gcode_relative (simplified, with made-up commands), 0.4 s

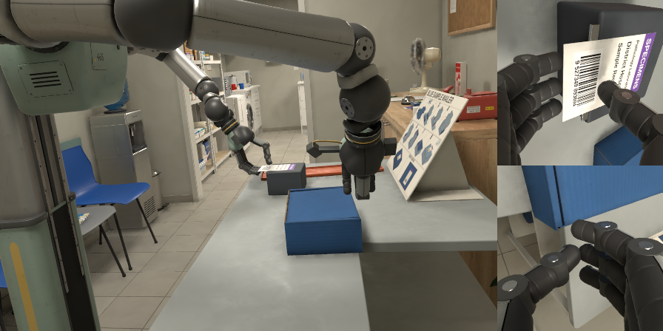R 654 -179 143, 5 58 -81, 8 81 58, 0, tips 0 -8 145, 23 2 146, 0 6 147, -23 5 146. L 448 351 87, 56 -10 -82, 81 -16 57, 29, tips 0 24 144, 23 -23 147, 0 -23 147, -23 -23 147. Base. Camera 500 -980 393, -7 97 -22, 99 5 -10

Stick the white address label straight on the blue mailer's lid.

T1 G91 G1 X-0.3 Y0.0 Z0.3
T2 G91 G1 X1.2 Y-0.6 Z-1.2 A0.2 B-0.4 C0.0 S29.5
